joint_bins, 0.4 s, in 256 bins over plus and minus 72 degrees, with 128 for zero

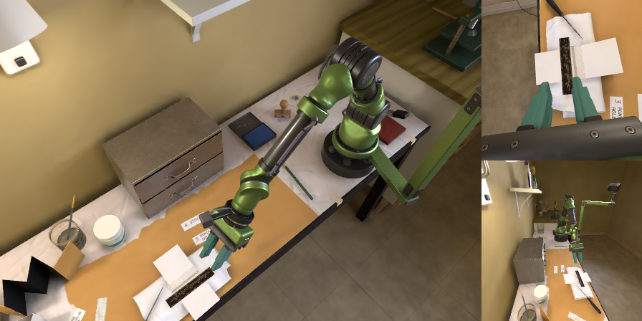R joints -24 29 -6 106 32 9 144, 517 192 104, 57 24 -78, 37 -93 -2, 31. Camera 566 492 921, -22 -53 -82, -93 37 0

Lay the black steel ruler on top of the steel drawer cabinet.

116 137 114 119 127 132 137 83
